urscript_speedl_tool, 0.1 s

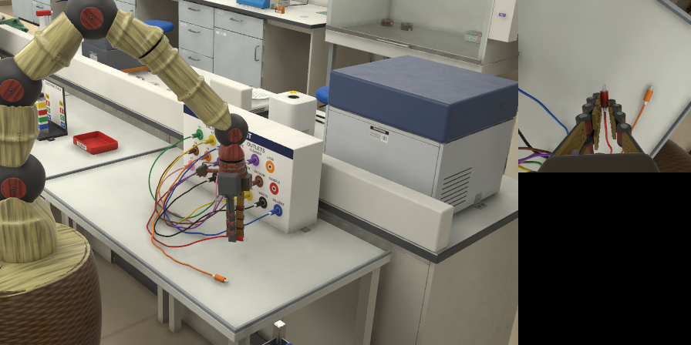R -29 806 1477, 5 100 -2, -24 -1 -97, 12. Base. Camera 889, 2 39 92, 100 -4 0

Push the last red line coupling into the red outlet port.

speedl(in_tool([0.041, -0.165, -0.052, 0.11, 0.00, -1.17]), a=5)
rq_move(255)
set_base([0.000, 0.000, 0.00])
